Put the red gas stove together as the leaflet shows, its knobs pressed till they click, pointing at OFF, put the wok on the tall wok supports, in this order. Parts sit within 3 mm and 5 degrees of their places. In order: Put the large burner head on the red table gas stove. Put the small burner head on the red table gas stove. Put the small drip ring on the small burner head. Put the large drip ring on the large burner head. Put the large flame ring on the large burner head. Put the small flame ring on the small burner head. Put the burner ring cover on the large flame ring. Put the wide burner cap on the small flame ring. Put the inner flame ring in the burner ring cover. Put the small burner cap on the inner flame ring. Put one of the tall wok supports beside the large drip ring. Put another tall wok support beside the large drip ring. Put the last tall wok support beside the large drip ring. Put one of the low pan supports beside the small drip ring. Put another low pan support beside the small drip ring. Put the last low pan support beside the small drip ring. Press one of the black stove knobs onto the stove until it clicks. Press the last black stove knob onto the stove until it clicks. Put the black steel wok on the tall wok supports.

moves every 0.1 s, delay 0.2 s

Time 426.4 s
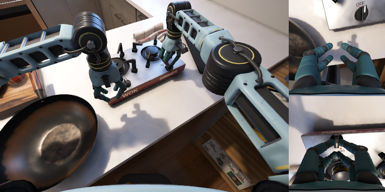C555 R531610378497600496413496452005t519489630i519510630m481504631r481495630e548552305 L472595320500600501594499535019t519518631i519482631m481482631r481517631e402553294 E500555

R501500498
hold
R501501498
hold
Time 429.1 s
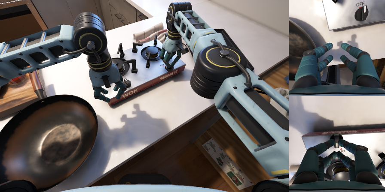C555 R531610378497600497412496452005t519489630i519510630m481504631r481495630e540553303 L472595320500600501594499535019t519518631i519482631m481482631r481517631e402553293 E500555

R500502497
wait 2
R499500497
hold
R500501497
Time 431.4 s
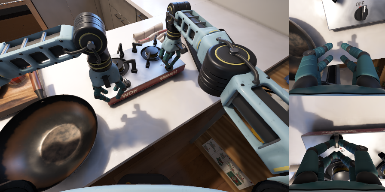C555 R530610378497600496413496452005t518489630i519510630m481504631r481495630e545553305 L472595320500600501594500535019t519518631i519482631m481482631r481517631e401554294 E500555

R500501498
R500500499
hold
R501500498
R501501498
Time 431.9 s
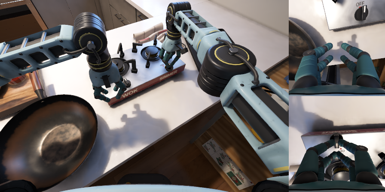C555 R530610378497600496413496452005t518489630i519510630m481504631r481495630e545553305 L472595320500600501594500535019t519518631i519482631m481482631r481517631e402554294 E500555

R501502497
hold
R501501498
R501500499
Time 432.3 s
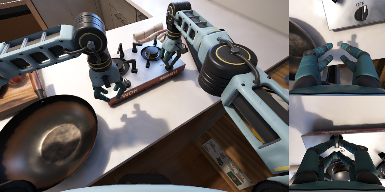C555 R531610378497600496413496452005t518489630i519510630m481504631r481495630e545553305 L472595320500600501594500535019t519518631i519482631m481482631r481517631e402553294 E500555

hold
R501501498
hold
hold
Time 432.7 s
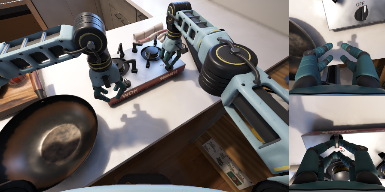C555 R531610379497600497413496452005t518489630i519510630m481504631r481495630e546553305 L472595320500600501594499535019t519518631i519482631m481482631r481517631e402554294 E500555

R501502498
R502501498
R502500498
hold
R502500498
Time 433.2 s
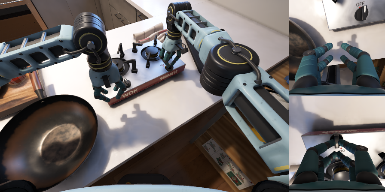C555 R531610379497600497413496452005t518490630i519510630m481504631r481495630e547553305 L472595320500600501594499535019t519518631i519482631m481482631r481517631e402553294 E500555

hold
hold
R503499498
hold
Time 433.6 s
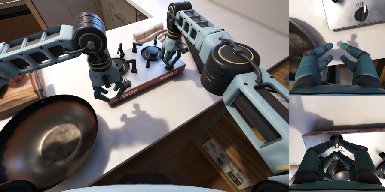C555 R531610379497600497412496452005t518489630i519510630m481504631r481495630e547553305 L472595320500600501594499535019t519518631i519482631m481482631r481517631e402553293 E500555

R502498496
R501497495
R500498494
R500500494e479502495 Le501501502
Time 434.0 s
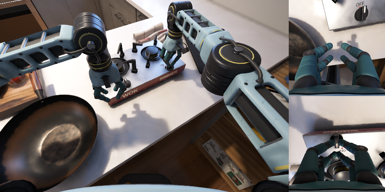C555 R531610379497600496413496452005t518489630i519510630m481504631r481495630e547552305 L472595320500600500594500535019t519518631i519482631m481482631r481517631e402553293 E500555

R501502495
R501503495
R501502496
L501499499
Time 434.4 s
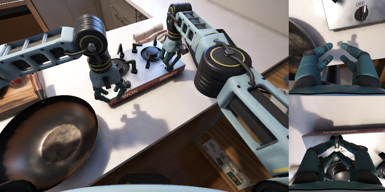C555 R531611378497600496413496452005t518489630i519510630m481504631r481495630e543553304 L472596320500600500594500535019t519518631i519482631m481482631r481517631e402554293 E500555

R502501497
hold
R501500497
hold
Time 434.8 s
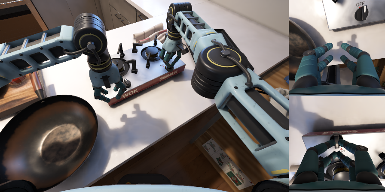C555 R531611378497600497413496452005t518489630i519510630m481504631r481495630e541553303 L472596320500600501594499535019t519518631i519482631m481482631r481517631e402554293 E500555

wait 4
R500499497
R498499496
R498498496
R498497497
R498498497
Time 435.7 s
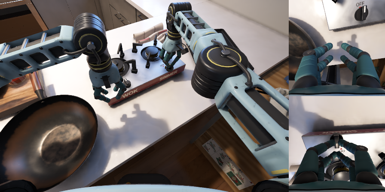C555 R531610378497600497413496452005t518489630i519510630m481504631r481495630e541553303 L472596320500600501594500535019t519518631i519482631m481482631r481517631e402554293 E500555

R499500497
R500502497
hold
R500502497
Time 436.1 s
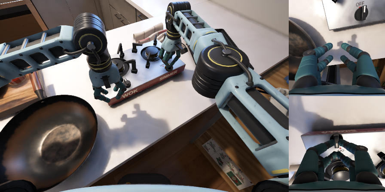C555 R530610378497600496413496452005t518489630i519510630m481504631r481495630e541553303 L472596320500600501594500535019t519518631i519482631m481482631r481517631e401554293 E500555

R500503497
Rt501527484i499458462
R501503498
hold
